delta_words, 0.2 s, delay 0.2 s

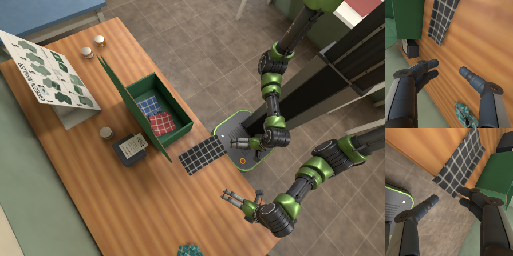R 323 853 206, -63 77 9, -76 -64 11, 39, tips 0 -29 146, 12 28 147, -12 28 147. L 249 791 -36, -56 74 37, 62 67 -41, 39, tips 0 29 146, 12 -28 146, -12 -28 147. Base. Camera 934, 11 94 32, 99 -12 0

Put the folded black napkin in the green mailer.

R left 2 down 8 away 7 ccw 5 tipleft 5 open 4t500499500i500502500m500502500 L right 0 open 1t500500500i500500500m500500500 B500500500
